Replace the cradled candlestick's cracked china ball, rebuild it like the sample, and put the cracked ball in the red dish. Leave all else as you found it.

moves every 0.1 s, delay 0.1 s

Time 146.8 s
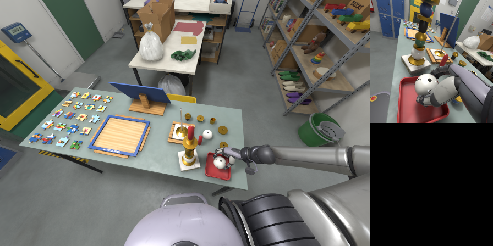C557 R540652293461586469439500579049t513508605i520570605m505570605r492536547e602555258 E495557

hold
hold
hold
R499499500
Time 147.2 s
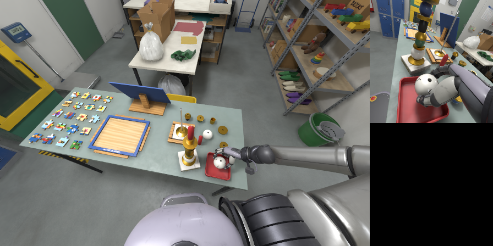C557 R540652293461586469439500579049t513508605i520570605m505570605r492536547e602555258 E495557

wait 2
R499505499
R500512499
R500521499t499511499
R500527500
R500525500
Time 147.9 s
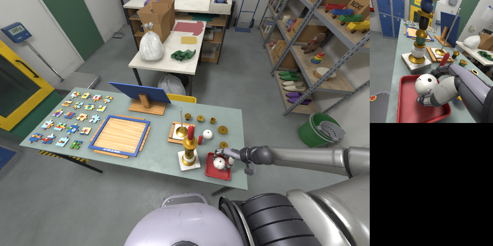C557 R540657293460586469439500579049t512509605i520570605m505570605r492536547e603561258 E495557

R500519500
hold
hold
R499501500
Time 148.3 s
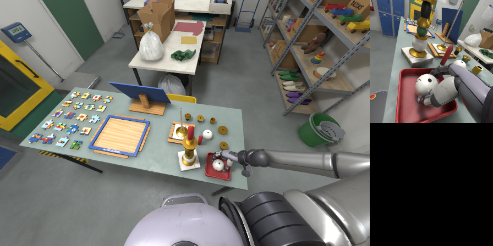C557 R540663292460586469438500579049t511508604i520570605m505570605r492536547e603566258 E495557

R499500500
hold
hold
R499500500500499500500t501506500i500498500m500497500
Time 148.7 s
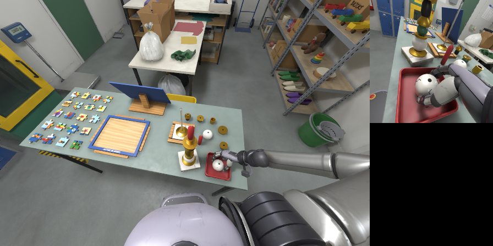C557 R540663292460586469439500579049t512509604i520570605m505570605r492536547e603566258 E495557

R499500500500498500500t500499500i500499500m500499500
R499500500500497500500t500498500i500502500m500502500
R499500500500497500500t500497500i500503500m500503500
R499499500500497500500t500497500i500504500m500504500
